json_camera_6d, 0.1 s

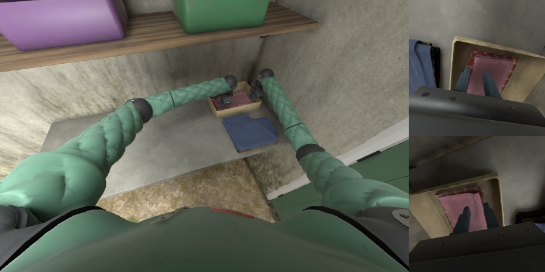R 347 -278 998, -7 35 93, 28 91 -32, 30. L 127 -223 961, -7 36 93, -28 -90 33, 30. Base. Head 0 55. Camera 1571, 0 -56 -83
{"right": {"position": [0.347, -0.278, 0.998], "rotation": [0.958, -0.237, 0.159, 0.277, 0.905, -0.322], "gripper": 0.030}, "left": {"position": [0.127, -0.223, 0.961], "rotation": [-0.957, 0.239, -0.162, -0.280, -0.903, 0.325], "gripper": 0.030}, "base": [0.000, 0.000, 0.000], "head": [0.000, 0.960]}

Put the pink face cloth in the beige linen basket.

{"right": {"position": [0.349, -0.287, 0.977], "rotation": [0.958, -0.237, 0.160, 0.278, 0.904, -0.324], "gripper": 0.030}, "left": {"position": [0.129, -0.232, 0.939], "rotation": [-0.958, 0.238, -0.162, -0.279, -0.903, 0.326], "gripper": 0.030}, "base": [0.000, 0.000, 0.000], "head": [0.003, 0.959]}
